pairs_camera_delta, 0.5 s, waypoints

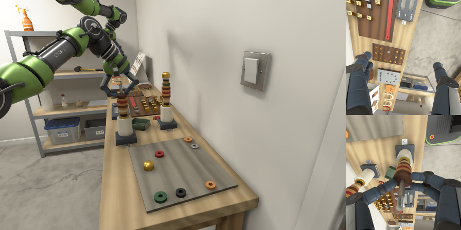R -194 -74 730, 2 86 50, -95 18 -27, 25, tips 0 -21 129, 12 22 130, -12 20 130. L -386 -375 1205, 0 93 36, -92 15 -37, 126, tips 0 75 145, 12 -74 147, -12 -74 147. Base. Camera 383, 0 -93 -36

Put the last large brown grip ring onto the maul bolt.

R: position x=+0 y=+2 z=+1 rotation rx=+0.1 ry=+0.0 rz=-0.1 grip=+1 thumb thumb_x=+0 thumb_y=-1 thumb_z=+0 index index_x=+0 index_y=+2 index_z=+0 middle middle_x=+0 middle_y=+2 middle_z=+0 | L: position x=+0 y=+0 z=+0 rotation rx=+0.0 ry=+0.0 rz=+0.0 | base forward=+0 left=+0 turn_left=+0.0
